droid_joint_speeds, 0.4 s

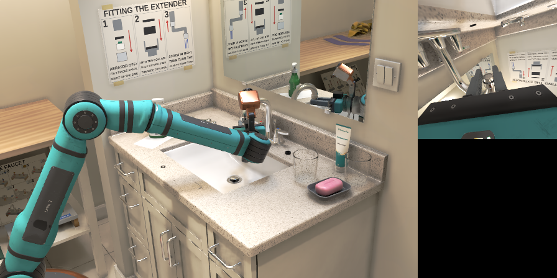R joints -25 24 91 -86 -82 65, 726 560 103, -28 96 -1, -96 -28 1, 23. Base. Camera 927 -971 733, -20 89 -41, 98 19 -6

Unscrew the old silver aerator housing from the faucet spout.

[-0.01, -0.08, 0.12, 0.12, 0.20, -0.05, 1.00, 0.000, 0.000, 0.000]
